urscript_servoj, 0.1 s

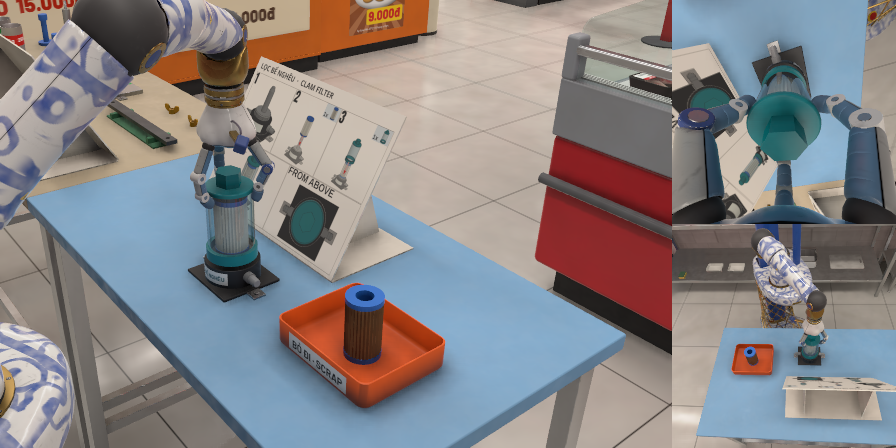R joints 38 44 55 86 -37 70 -88, 574 -33 962, 0 0 -100, -35 94 0, 70, tips 0 -43 146, 37 22 146, -37 22 146. Torso joints 508. Base. Camera -310 -701 1498, 78 41 -48, 48 -88 2
servoj([0.6682, 0.7651, 0.9581, 1.4924, -0.6465, 1.2208, -1.5446])
rq_move(129)
set_thumb([0.000, -0.043, 0.146])
set_index([0.037, 0.022, 0.146])
set_middle([-0.037, 0.022, 0.146])
set_torso([0.508])
set_base([0.000, 0.000, 0.0000])

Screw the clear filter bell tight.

servoj([0.6155, 0.7170, 0.8510, 1.4917, -0.5619, 1.1872, -1.1422])
rq_move(155)
set_thumb([0.000, -0.015, 0.138])
set_index([0.004, 0.001, 0.132])
set_middle([-0.003, 0.001, 0.132])
set_base([0.000, 0.000, 0.0002])
